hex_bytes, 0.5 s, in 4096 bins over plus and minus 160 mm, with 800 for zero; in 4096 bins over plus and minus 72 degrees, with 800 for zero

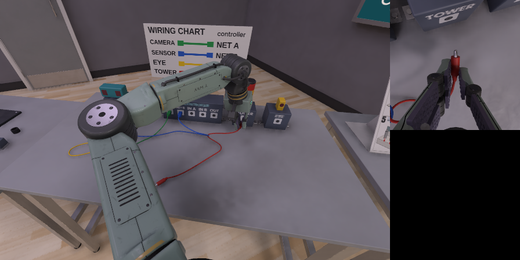R 178 429 535, 26 95 16, 88 -17 -45, 11. Base. Camera 505, 0 65 76, 100 0 0

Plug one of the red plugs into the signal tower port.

9587F894168C70C5F9FFF800800800
